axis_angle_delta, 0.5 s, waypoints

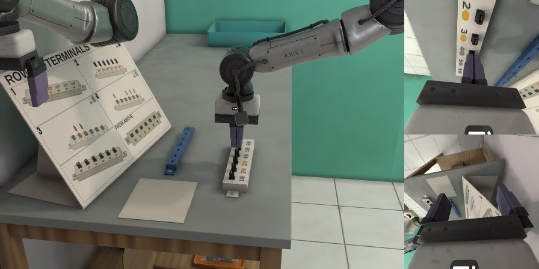R 506 -246 265, 0 0 -100, 0 -100 0, 94. L 212 99 63, 0 0 -100, 0 -100 0, 1. Camera 1155 193 519, -89 -16 -42, -17 99 -2

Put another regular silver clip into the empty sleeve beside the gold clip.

right position: 0.0 0.0 0.0
left position: 0.0 0.0 -1.4; gripper: 0.0
